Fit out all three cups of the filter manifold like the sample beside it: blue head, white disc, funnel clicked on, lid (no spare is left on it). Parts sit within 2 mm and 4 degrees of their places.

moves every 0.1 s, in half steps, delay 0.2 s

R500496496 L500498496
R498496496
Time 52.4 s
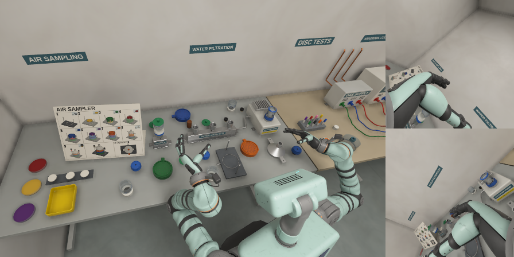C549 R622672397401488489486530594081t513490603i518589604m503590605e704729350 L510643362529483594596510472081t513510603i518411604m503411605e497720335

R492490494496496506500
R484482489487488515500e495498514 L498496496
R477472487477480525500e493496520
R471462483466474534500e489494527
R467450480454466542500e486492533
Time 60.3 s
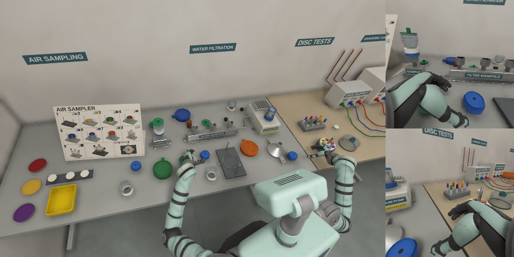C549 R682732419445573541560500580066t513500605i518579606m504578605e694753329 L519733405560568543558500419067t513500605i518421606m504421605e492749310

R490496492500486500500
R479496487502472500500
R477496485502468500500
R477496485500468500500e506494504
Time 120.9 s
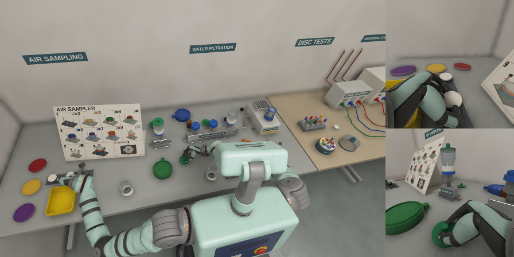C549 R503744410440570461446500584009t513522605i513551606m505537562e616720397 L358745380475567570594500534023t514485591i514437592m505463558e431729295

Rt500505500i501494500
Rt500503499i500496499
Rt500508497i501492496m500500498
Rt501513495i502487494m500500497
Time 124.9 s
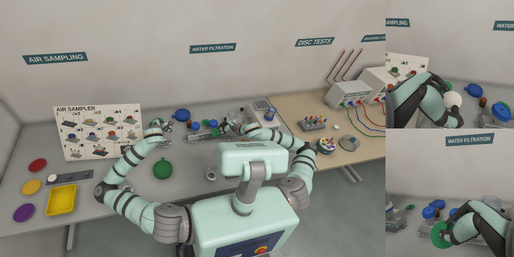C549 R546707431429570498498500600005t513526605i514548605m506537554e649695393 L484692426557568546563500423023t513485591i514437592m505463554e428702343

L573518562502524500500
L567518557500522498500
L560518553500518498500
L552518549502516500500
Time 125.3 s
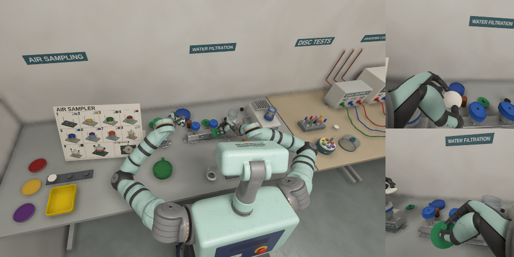C549 R546707431429570498498500600005t513526605i514548605m506537554e649695393 L500696439565568535548499413023t513485591i514437592m505463554e440706356

L531508530502510500500
L512500509
Lt501497499
Lt501498499i500504499m500500501
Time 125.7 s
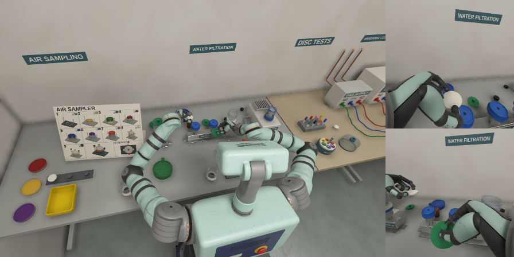C549 R546707431428570498498500600005t513526605i514548605m506537554e649695393 L508699446567568530542499409023t513485591i514437592m505463554e446707361

L500498498502500500500
L500498498m500500502
hold
hold
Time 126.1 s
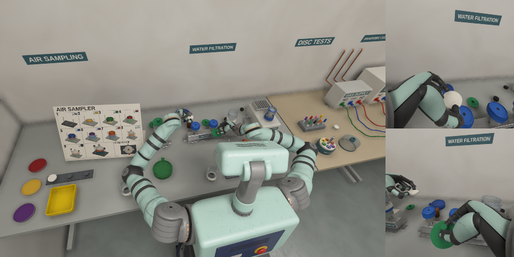C549 R546707431428570498498500600005t513526605i514548605m506537554e649695393 L508699446567567531541500409022t514485591i513437592m505463556e446707361

hold
L510512502
L522530509502500500500
L529542511504500500500
L531548514
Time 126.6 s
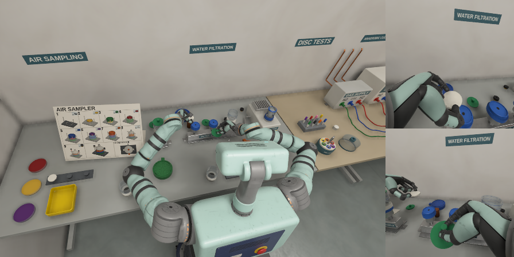C549 R546707431428570498498500600005t513526605i514548605m506537554e649695393 L510702448567567531541501409023t514485591i513437592m505463556e448709362

L527544511504500500500
L524538507
L514528505
L506520502
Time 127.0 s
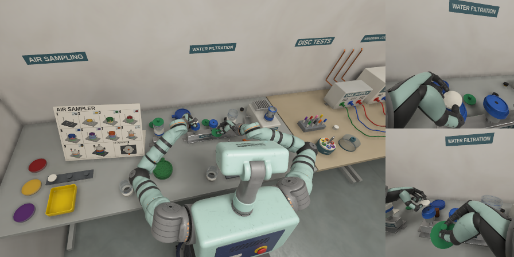C549 R546707431428570498498500600005t513526605i514548605m506537554e649695393 L516713451567567532541503409023t514485591i513437592m505463556e453715362

L504514498
R498498498 L500512498t499498500m500500501
L498508498
L500504498
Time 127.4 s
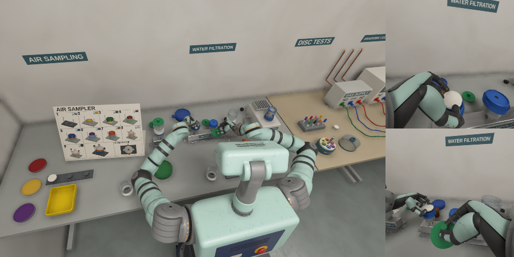C549 R546707431428570498498500600005t513526605i514548605m506537554e649695393 L517717451567567533541503409023t514485591i513438592m505463557e455718361

L500500496
hold
hold
hold
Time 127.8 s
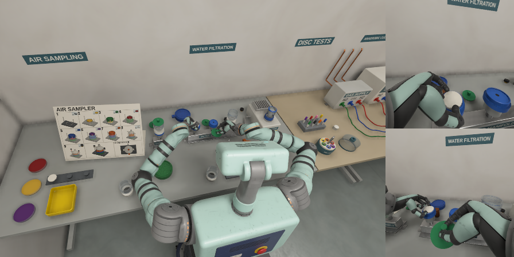C549 R546707431428570498498500600005t513526605i514548605m506537554e649695393 L517718451567567533541503409023t514485591i514438592m505463557e455718361

R516482509500510500500 Lt499499499i500502499
R535466522500518500500 L498500498t499500500i500500501
R549454532500526500500 L500500498t500501500i500499500
R558448539500532500500 Lt500502500i500498500
R562446541500534500500 Lt499503500i500497500
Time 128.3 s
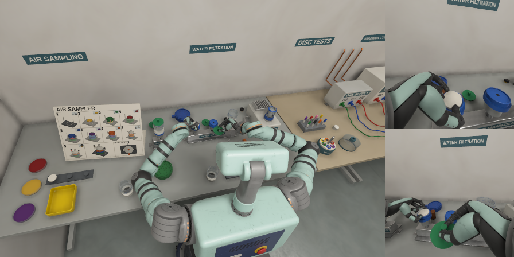C549 R551703435428570505507500600005t513526605i514548605m506537554e652690392 L517718451567567533541503409023t515485591i514438592m505463557e455718361

R560444541500534498500t500507498m500500501 L498496498t498504500i499496500
R560444543502534498500t501508498i501493498 L492474494t498507501i499492500m500500502
R560444543502534500500t501509497i501492497m500500499 L483448489500496500500t498506501i499492500m500500503
R556446537500530500500t501510497i501490497 L475426479500490500500t499502500i499496500m500500504
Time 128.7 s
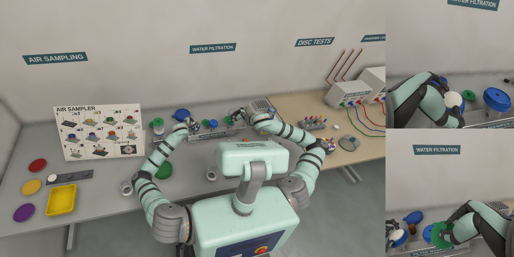C549 R565691445432570523532501595004t513526604i514548605m506537554e655681390 L517718451567567532541503409027t514488591i513435592m505463557e454717361

R551452532500528498500t501511496i502489496m500501498 L468416466500484500500i500500499
R539462526502524498500t501510497i502490497 L456426450500480500500t500498499m500500502
R527472517502516500500t501511497i502489496 L445446435500478500500i500501500
R514484509500508500500t501509497i501490496 L433474427500478500500
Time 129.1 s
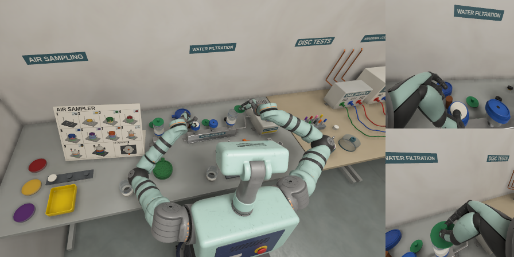C549 R578681455439570537553500585004t513527604i514548605m506538553e656675389 L511702446564567539550503413033t512492591i513430591m505463561e448711361

R502492500t500505499i500494498 L428496422500480500500
Ri500495499m500499501 L424512424500480500500
L421518430498478500500
Ri501495498m500499502 L421522434498478500500
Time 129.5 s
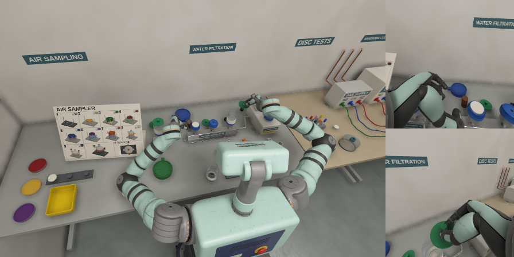C549 R581678457441570541557500582005t513526604i513548605m506538553e656674389 L496698430557566549563503423031t513490591i513430592m505463562e436712349

L419524436498478500500
L417524438498478500500
L415524440500480500500
L415524444500480500500
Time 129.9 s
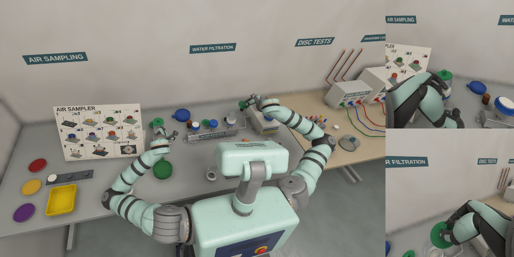C549 R581678457441570541557500582004t513526604i513548605m506537554e656674389 L477703417548566557575503434031t513490591i513430592m505463562e426714330

L413524446498478500500
L412524448498478500500
L410524448500478500500e498510408
L410524448500478500500
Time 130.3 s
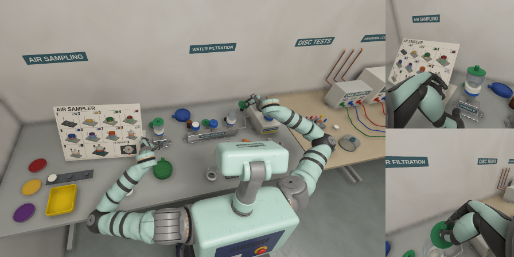C549 R581678457441570541557500582004t513526604i514548605m506537555e656674389 L458709405539566564585502447031t513490591i513430592m505463562e421713307

L410524452500476500500
L408522454500476500500
L406524453500478500500
L408524454500478500500
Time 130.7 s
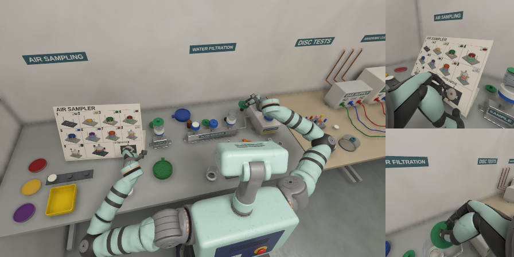C549 R580678457441570541557500582004t513526604i514548605m506537555e656674389 L438714394528566570592502462031t513490591i513430592m505463562e423716289

L406522455500476500500
L406522457498476502500
L406524457498478502500
L404522459500478500500
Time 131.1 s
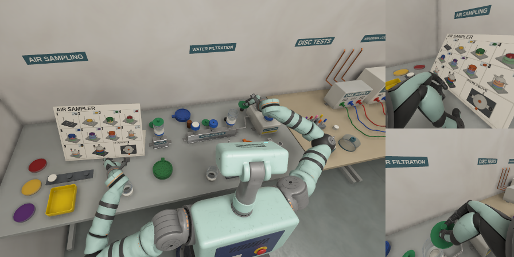C549 R580678457441570541557500582004t513526604i514548605m506537555e656674389 L417719385516566573597501477031t513490591i513430592m505463562e428719277

L404522459500476500500
L404522461500476500500e508504490
L404522463500476500500e504502496
L404522463500478502500e500502504
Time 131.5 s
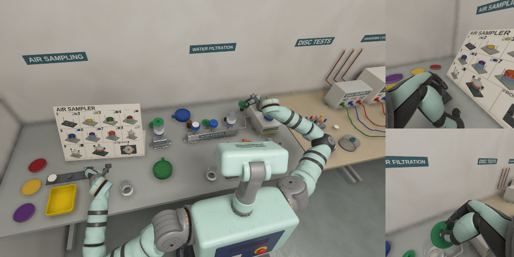C549 R580678457441570541557500582004t513526604i514548605m506537555e656674389 L395725377505566575600501493031t513490591i513430592m505463562e431720273

L404522465500478502500
L403520467500476500500
L403520467500476500500
L405520469500478502500
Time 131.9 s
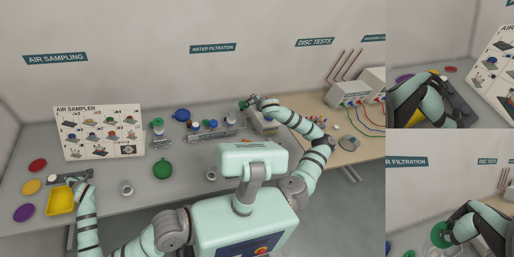C549 R580678457441570541557500582004t513526604i514548605m506537555e656674389 L373730370493566574600500510031t513490591i513430592m505463562e430721274

L405518471500478502500
L405518471498478500500e480488537
L413518474498480500500e480486539
L449510484500486502500e489496527
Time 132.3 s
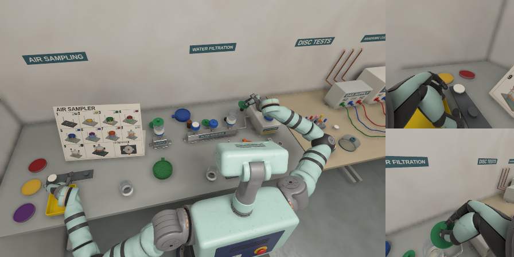C549 R580678457441570541557500582004t513526604i514548605m506537555e656674389 L352734364481566572597500525031t513490591i513430592m505463562e427720281

L484502493
hold
hold
hold
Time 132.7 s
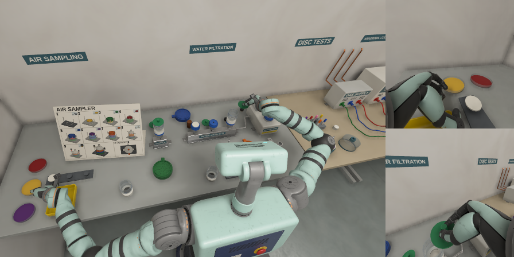C549 R580678457442570541557500582004t513526604i514548605m506537555e656674389 L342737361475567570594500533031t513490591i513430592m505463562e426719284

hold
hold
R504498498
hold
hold
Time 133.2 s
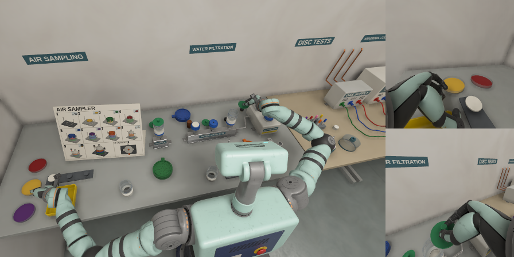C549 R580678457442570541557500582004t513526604i514548605m506537555e656674389 L342737361475567570594501533031t513490591i513430592m505463562e426719284

hold
R492514506 L495506516
R481530513 L490516536500500498500
R475542519 L488522543
R473548521 L488522543
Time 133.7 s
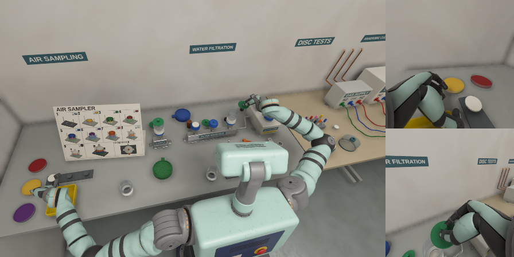C549 R579681457442570541557500582004t513526604i514548605m506537555e654677391 L341738364475567570594500533031t513490591i513430592m505463562e425720289

R477546517 L490518538
R483538511 L493512528t500498500i500503500
R490528506 L495508518t501495500i501505500
R496520502 L497504512
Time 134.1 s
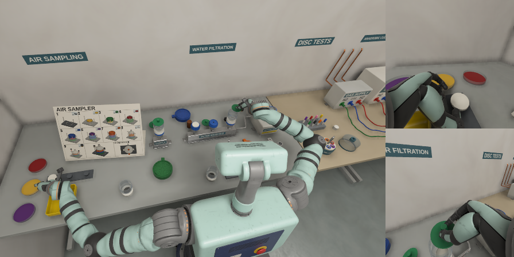C549 R573691462442570541557500582004t513526604i514548605m506537555e650683394 L338744373476567570594499533031t513490591i513430592m505463562e424720298

R500516500 L500500506t501495500i501505500
R502514498 Li500505500
R502510498 Li500505500
R502508498 Lt500498500i500505500
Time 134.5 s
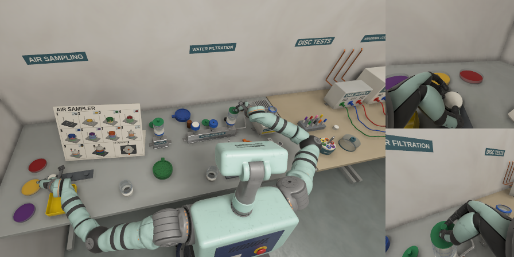C549 R572697463442570541557500582004t513526604i514548605m506537555e649686394 L337745376476567570594500533023t514485591i514436592m505463562e424720301

R502506498 Lt499501499i500502499
R502502498 Lt500498499i501503498m500500497
hold
R502498498 Lt501495499i501504499
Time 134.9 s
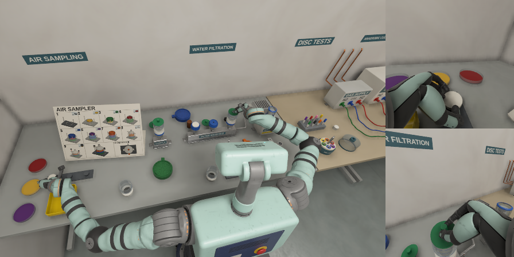C549 R572699463441570541557500582004t513526604i514548605m506537555e649687394 L337745376476567570594500533023t513486591i514438592m505463562e424720301

Lt500496499m500500497
hold
Li500505499m500500497
hold
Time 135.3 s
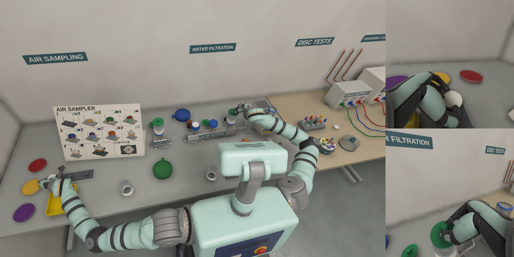C549 R572699463442570541557500582004t513526604i514548605m506537555e649687394 L337745376476567570594500533022t514485591i514438592m505463558e424720301

Rt501504499i501497499 L502492498m500500498
R502500498t500501500i500499500 L506474498500502500500
Rt500499500i500501500 L512452501500506500500
Rt500498500 L536438504500512500500
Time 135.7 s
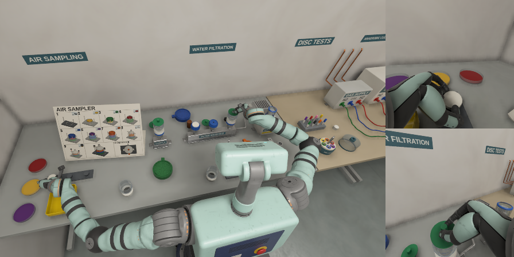C549 R572699463442570541557500582005t513526604i514549605m506537555e649687394 L337744376476567570594500533022t514485591i514438592m505463555e424720300

Rt500498500i500502500 L560432507500516500500
Rt500497500i500502500 L576434512500518500500e500488458
R506494496t499495500i499508500m500500501 L585442514500520500500e500488460
R514480491t499494500i499510500m500500504 L591448514500522500500e502492466
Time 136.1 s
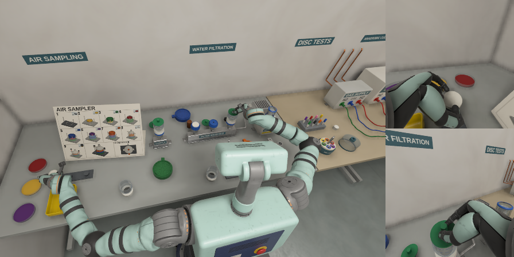C549 R572699463442570541557500582007t513524604i514550605m506537555e649687394 L347732377482567572597500524022t514485591i514438592m505463555e423717293

R527464487500498498500 L593452516500522500500e501492472
R544456500496490494500t500498500m500500504 L593454516500522500500
R555464523495482488500m500500504 L593456516500522498500
R552488553495478486500 L595458521500522498500
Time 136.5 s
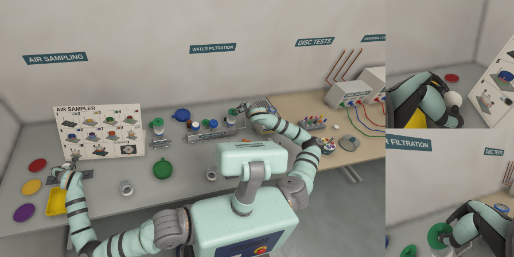C549 R576694462442571539556500583018t512518605i513560605m506537558e654682391 L367721381493567574600501509022t514485591i514438592m505463555e424716285

R544514576493476486500m500500503 L597462523500520498500
R538526582493478486500 L595466523500520498500
R531524572495480488500 L595466523500522500500
R523518553496484490500 L595466523502522500500
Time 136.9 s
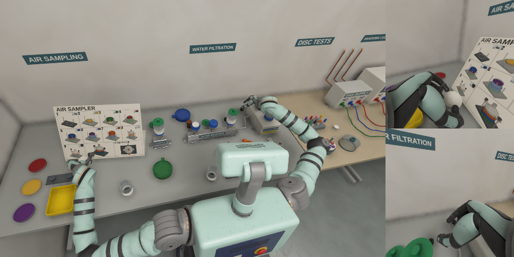C549 R586694474444579525540499591018t513518605i513561605m506537562e652683392 L388713385505567574600500494022t514485591i514438592m505463555e423713284

R518512537498490492500 L595468523502522498500
R511506519 L597470523500522498500
L597470525500522500500
L597472527500520500500
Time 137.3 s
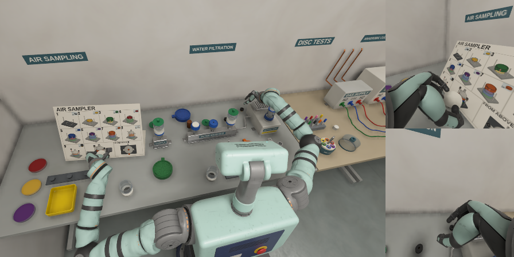C549 R591698485448584517530500595018t513518605i513561605m506537563e647684396 L409706391516567572598500478022t514485591i514438592m505463555e421709287

R500496498500500500500 L597474529500520498500
L595478533500522498500
L595480533500522498500
L596482535500522498500
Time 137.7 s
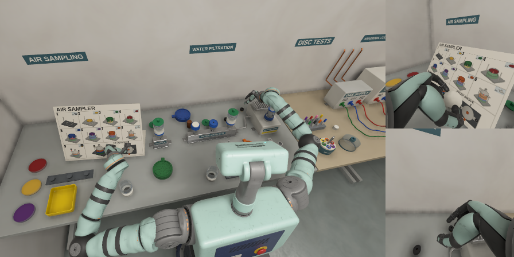C549 R591698486448584517530500595018t513518605i513561605m506537563e647684396 L431701397527567569593500464022t514485591i514438592m505463555e417702295

L596484537500522500500e496484576
L594486539502520500500e504500584
L594490541502520498500e512510591
L594494543500522498500e520518593
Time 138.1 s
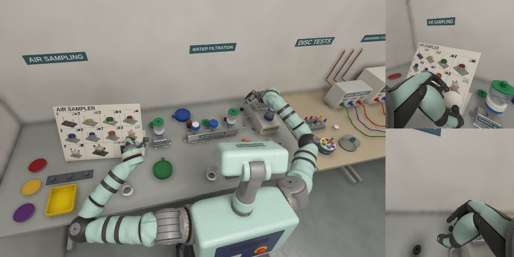C549 R591698486448584517531500595018t513518605i513561605m506537563e647684396 L452699405537568564586500450022t514485591i514438592m505463555e416698311

L594496545500522498500e529522596
L594498545502522500500e538526594
L592502546502522500500
L592504548500520498500
